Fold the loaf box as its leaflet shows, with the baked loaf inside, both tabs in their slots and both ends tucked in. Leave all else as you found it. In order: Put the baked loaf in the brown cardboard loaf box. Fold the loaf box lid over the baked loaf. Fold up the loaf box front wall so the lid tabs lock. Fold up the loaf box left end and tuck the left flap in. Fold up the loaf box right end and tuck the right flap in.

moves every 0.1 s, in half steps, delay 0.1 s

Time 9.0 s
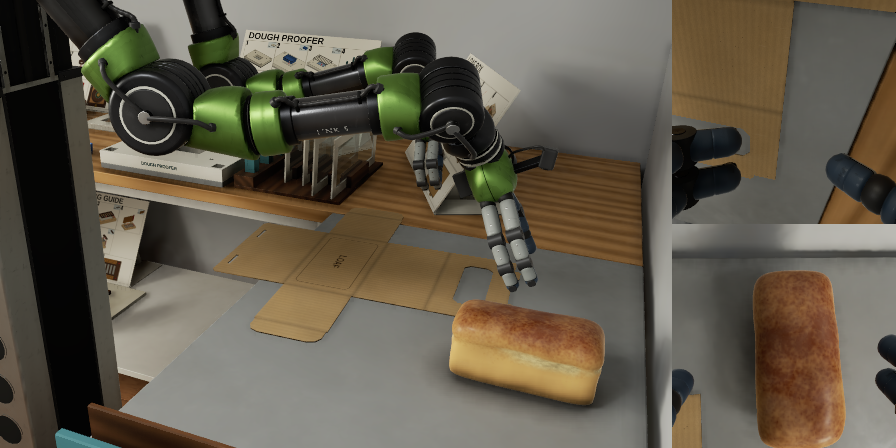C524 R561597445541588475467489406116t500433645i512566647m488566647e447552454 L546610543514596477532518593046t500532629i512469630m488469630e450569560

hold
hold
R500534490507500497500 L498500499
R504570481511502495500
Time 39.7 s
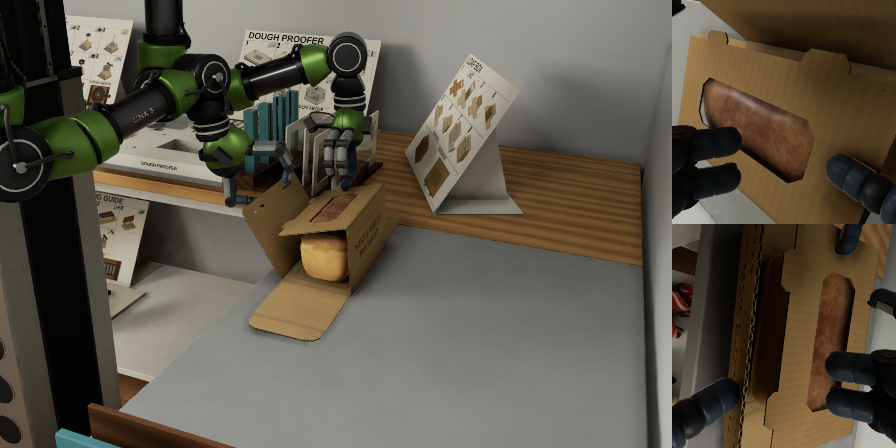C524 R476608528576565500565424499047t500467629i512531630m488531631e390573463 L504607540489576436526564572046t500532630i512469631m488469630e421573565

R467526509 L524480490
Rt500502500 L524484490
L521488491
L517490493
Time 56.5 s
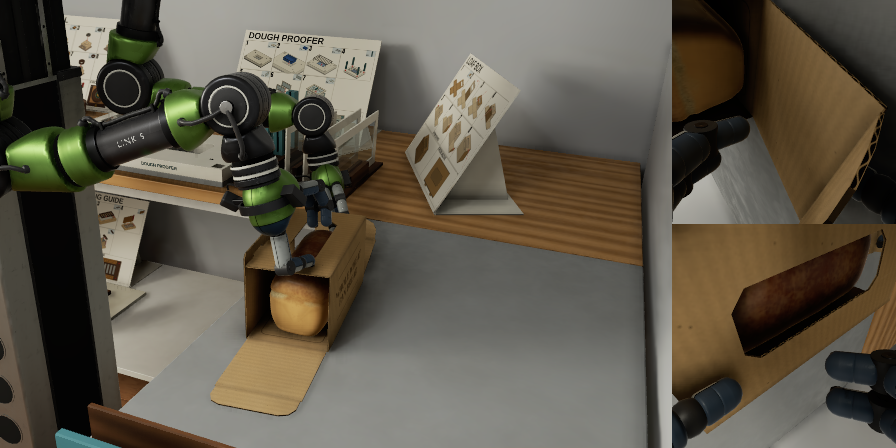C524 R495603467551574544521440577046t500468629i512531630m488531631e387573462 L504629530522562425507576565054t500533630i512470647m488453646e406570567

L501454506441470525500
L502454504443468526500
L502456501444468527500
L501460498445466530500
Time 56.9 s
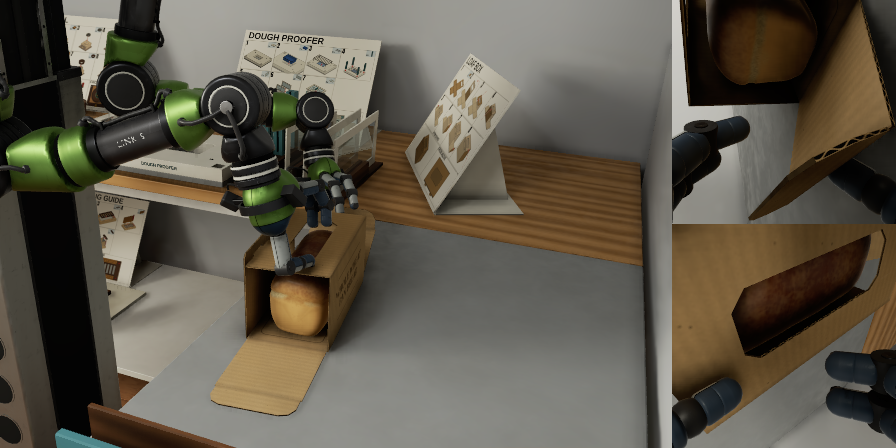C524 R495603467551574544521440577046t500468629i512531630m488531631e387573462 L504621530531537412484593533054t500533630i512470647m488453646e406570563

L500460497447464531500
L498464496447464531500
L498468496446464528500
L496474495446466528500
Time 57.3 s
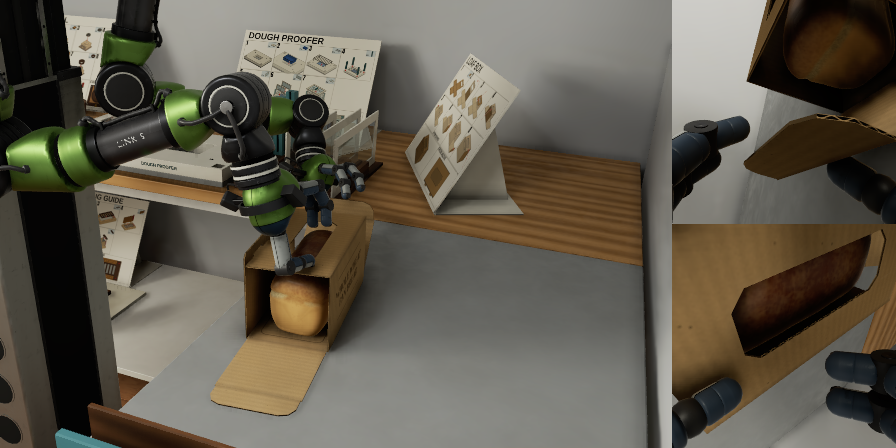C524 R495603467551574544521440577046t500468629i512531630m488531631e387573462 L505614530544517412464593500054t500533630i512470647m488453646e405570560

L494482491446466525500
L492502484454472524500
L492514484468480517500
L494516488
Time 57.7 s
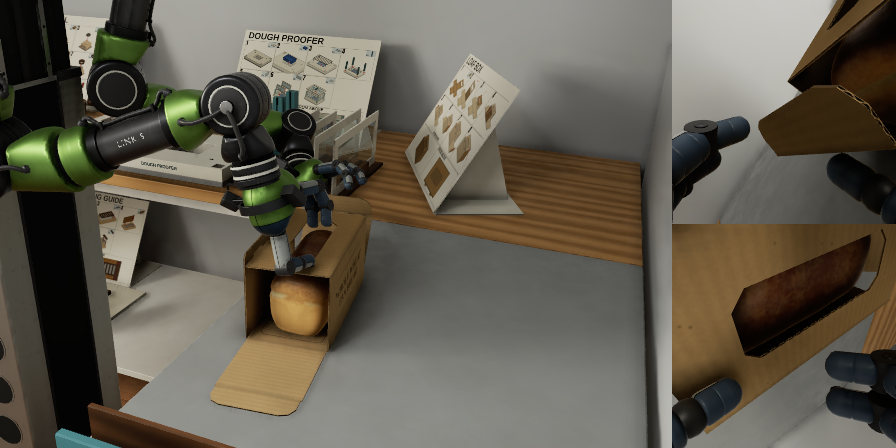C524 R495603467551574544521440577046t500468629i512531630m488531631e387573462 L504612528558500419455583468054t500532630i512470647m488453646e402569557

hold
hold
hold
hold
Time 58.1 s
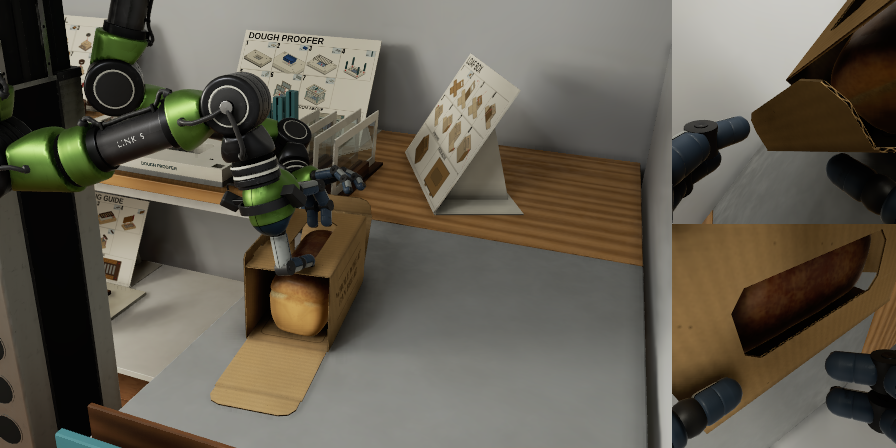C524 R495603467551574544521440577046t500468629i512531630m488531631e387573462 L504613528561498421454580463054t500532630i512470647m488453646e401568558

hold
hold
L502500497
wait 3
L501506496493504503500
Rt500486504 L501510491491510506500
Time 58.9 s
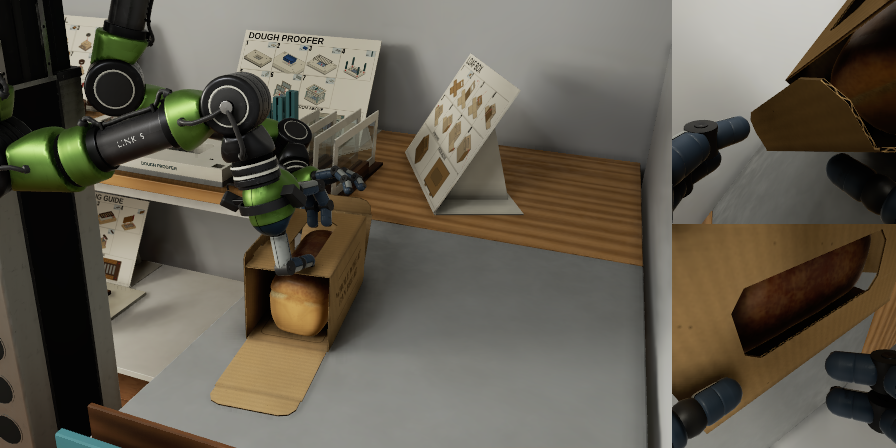C524 R495603467551574544521440577046t500468629i512531630m488531631e387573462 L504614527561498421453580463054t500532630i512470647m488453646e401568558

L500508486506516509500
L501504478526520508500
L498502474537520504500
L497504473538520498500
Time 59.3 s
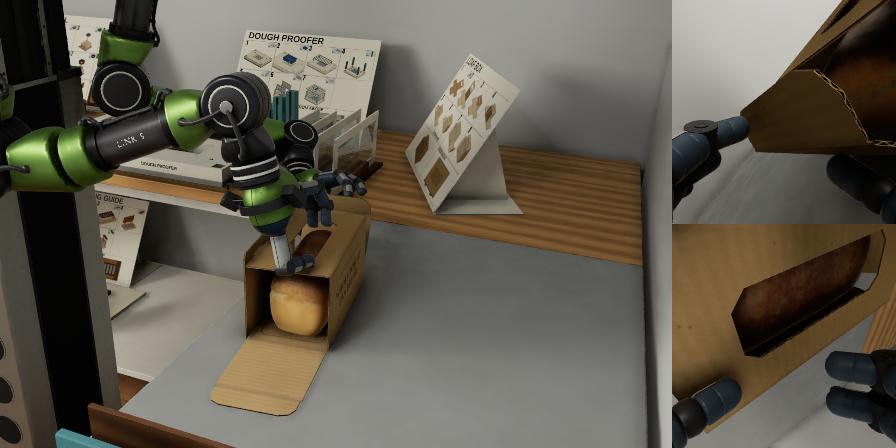C524 R495603467551574544521440577046t500468630i512531630m488531631e387573462 L504615525555502417448579468054t500532630i512470647m488453646e404569559

L495506472533518494500
L497510473526514494500
L496514475520510497500i500501500
L494516477512506496500i500502500
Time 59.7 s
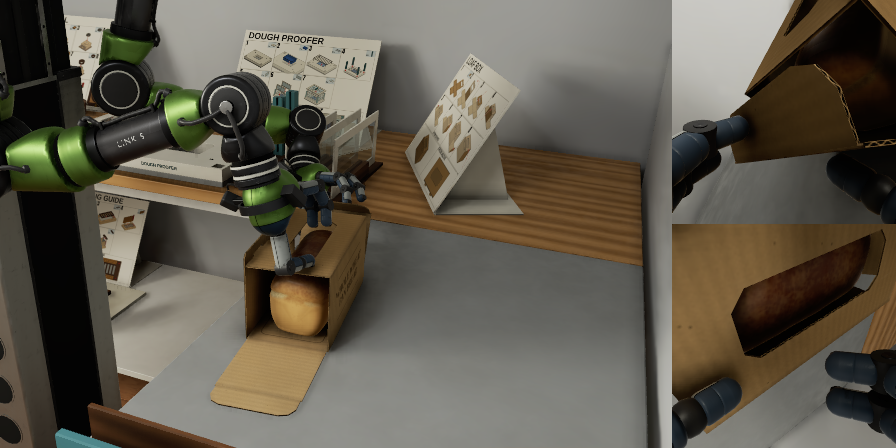C524 R495603467551574544521440577046t500468630i512531630m488531631e387573462 L503616522547516413447584487054t500532630i512470647m488453646e403569562

L495512482508504499500
Li500503500
Li500504499
Li500506499
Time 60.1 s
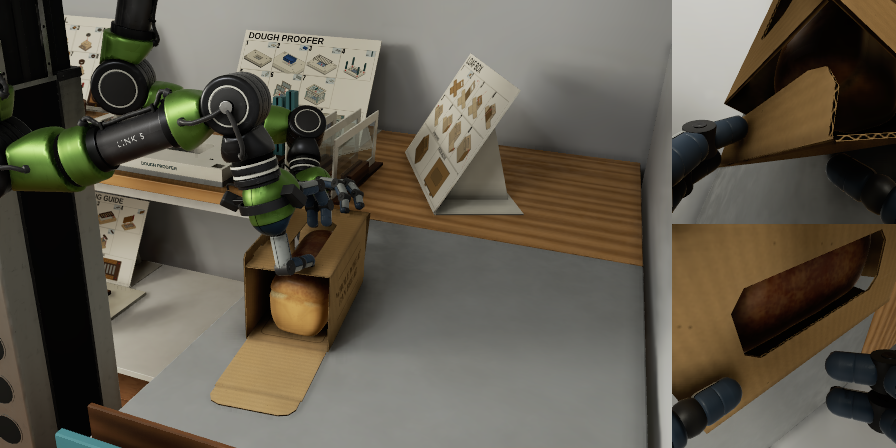C524 R495603467551574544520440577046t500468630i512531630m488531631e387573462 L502618519545521413448585495054t500532630i512469647m488453646e403569564

Li500507499
Li500507499
Li500507499
hold
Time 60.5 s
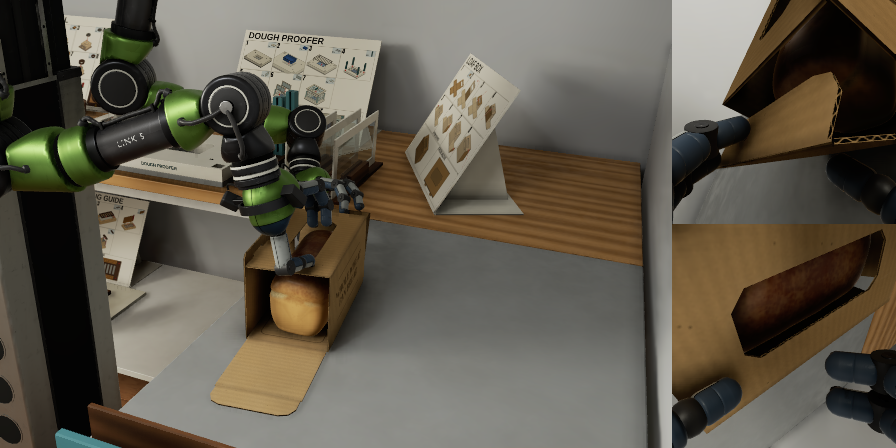C524 R495603467551574544521440577046t500468630i512531630m488531631e387573462 L502618518544522413448585495053t500532630i512471647m488453646e403569564

Li500504499
Li500502499
L500500497i500501499
L499496494504504498500i500499500
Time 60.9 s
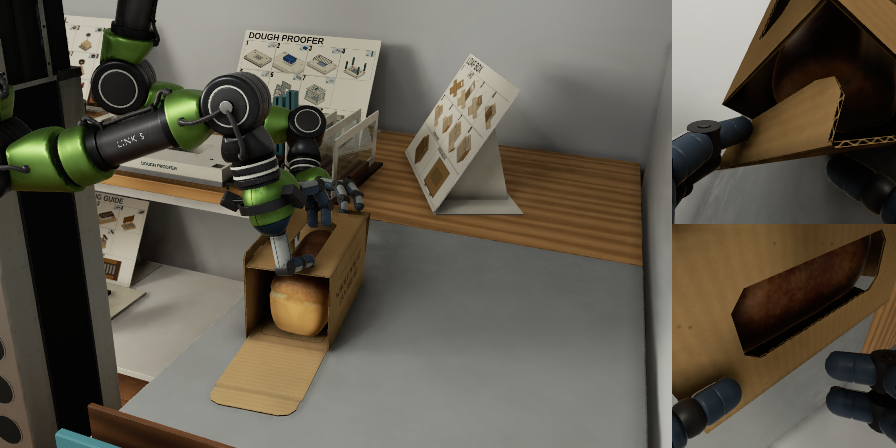C524 R495603467551574544521440577046t500468630i512531630m488531631e387573462 L502618518544522413448585495053t500532630i512472646m488453646e403569564

L498492489508506499500i500499500
L498490486512508496500i500499501
L497490483512506496500
L497492483511506498500
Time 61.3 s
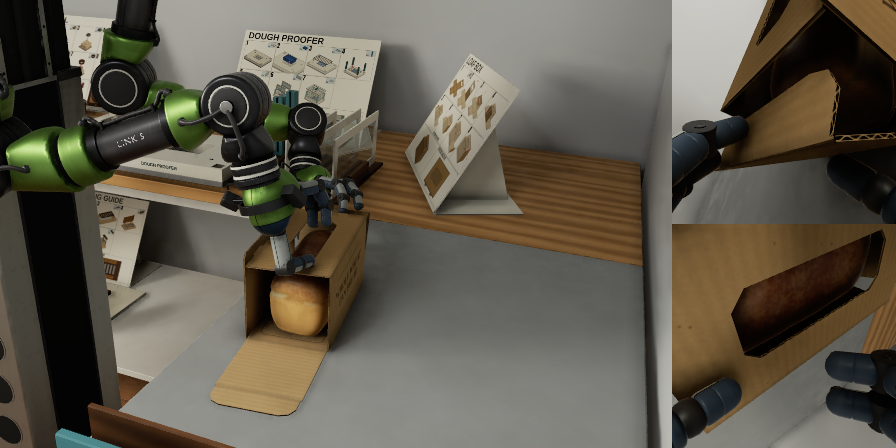C524 R495603467551574544521440577046t500468630i512531630m488531631e387573462 L502617517542525413449586499054t500533630i512470647m488453646e403569565

L499494484508504499500
L498496486506504499500
L498494489
L499482494
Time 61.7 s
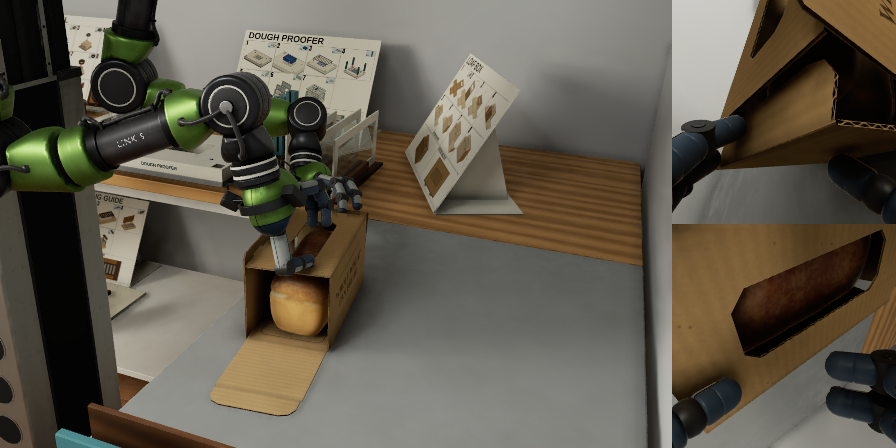C524 R495603467551574544521440577046t500468630i512531630m488531631e387573462 L501616515540529413450587506056t500533630i512468647m488453646e403569566

L500468497
L500464497
L499470492
L498478486i500501499
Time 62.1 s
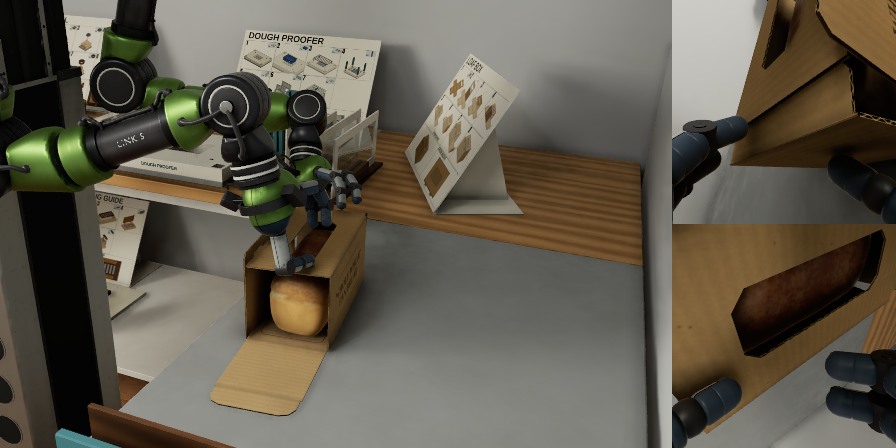C524 R495603467551574544521440577046t500468630i512531630m488531631e387573462 L501613515540529413451587506055t500533630i512469647m488453646e402569567

L497486483
L497490483
L497496483
L498498486
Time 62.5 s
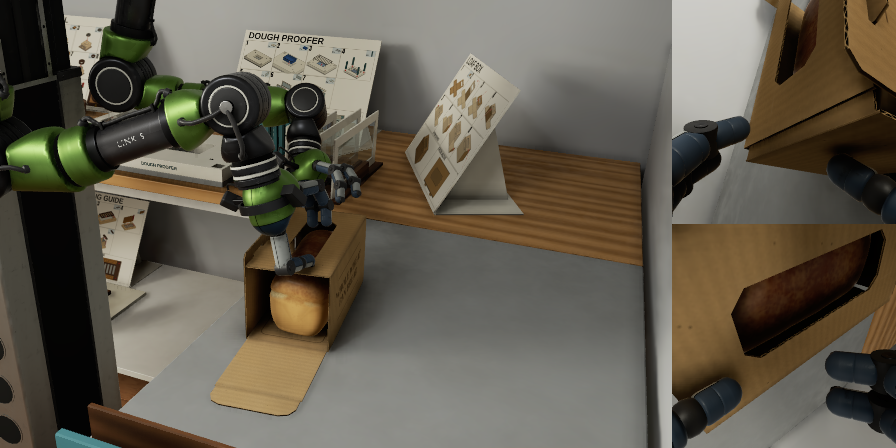C524 R495603467551574544521440577046t500468630i512531630m488531631e387573462 L500610513540529413450587506054t500533630i512471646m488453646e402569568

L498498489
L499498492
hold
Rt500487503 L499500494
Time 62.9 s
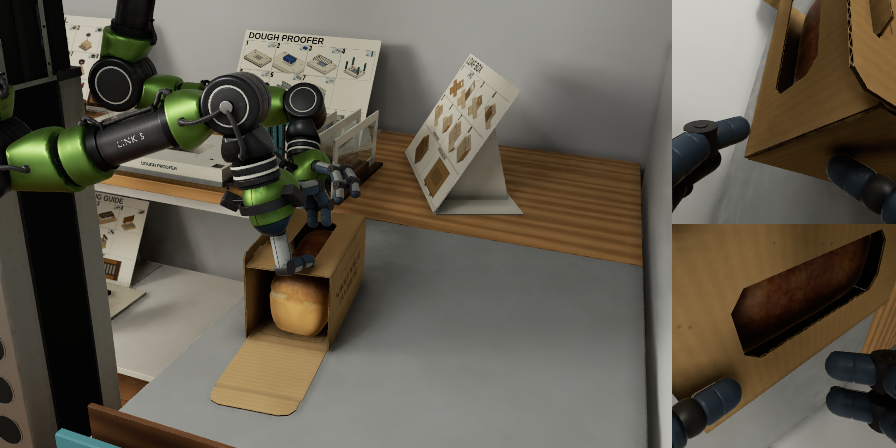C524 R495603467551574544521440577046t500468630i512531630m488531631e387573462 L500609511540529413450587506054t500533629i512471646m488453646e402569568

hold
hold
hold
hold
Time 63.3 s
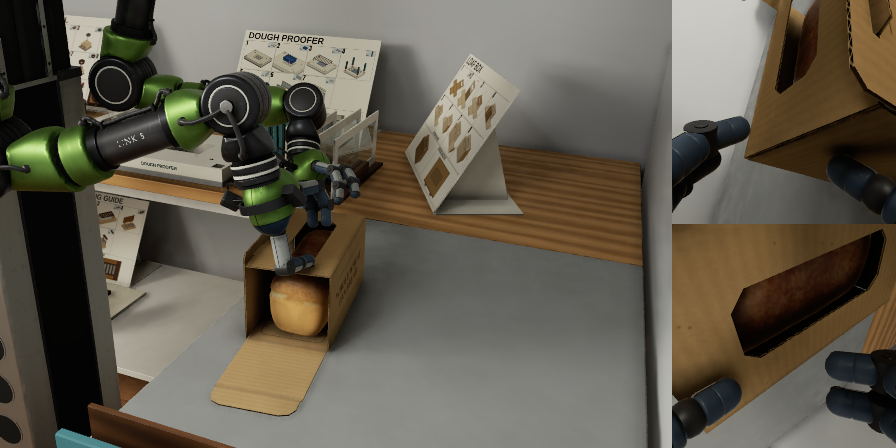C524 R495603467551574544521440577046t500468629i512531630m488531631e387573462 L500609511540529413451587507054t500533629i512471646m488453646e402569569

hold
hold
hold
R497504500 L500492503511504488500
R497492500 L501484508523508477500
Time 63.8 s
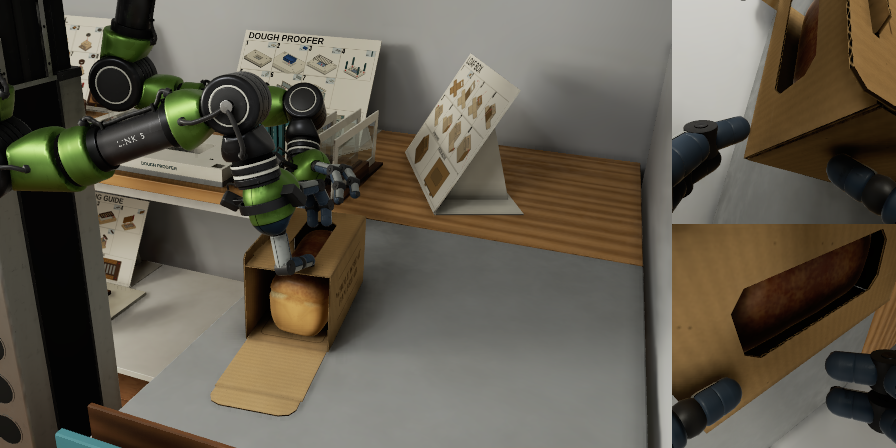C524 R495603467551574544521440577046t500468629i512531630m488531631e387573462 L500609511540529413451587507054t500533629i512471646m488453646e402569569

R497478500 L503476510532516469500
R494468491t500489503 L505470506535522468500
R483472459502496504500t500493502 L508468499536526469500
R468482421499492509500t500502499 L512464494538530470500
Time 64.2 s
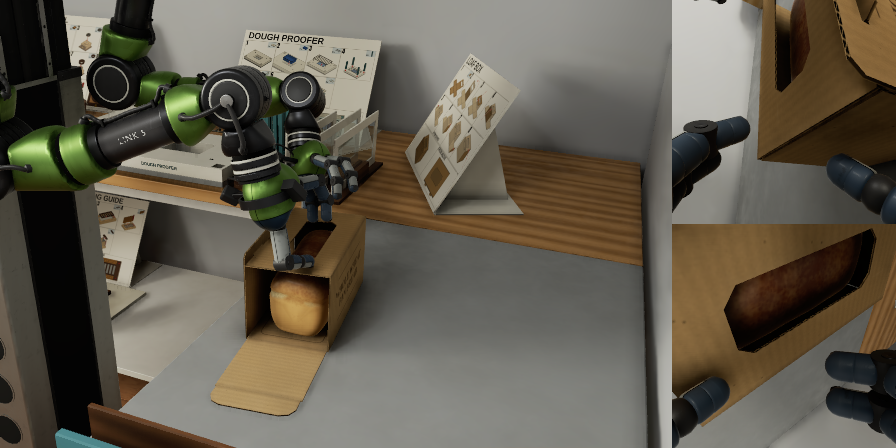C524 R494601466551574545521439576056t500458632i512531630m488531631e387573462 L500607512538536415464591522054t500532630i512471646m488453646e401568570

R458492390498490513500t500509497 L511464491537532472500
R451500378497488515500t500510497 L512464486538532473500
R449514374496488517500t500508498 L510466482537532475500
R449532378495488518500 L510470475537532475500
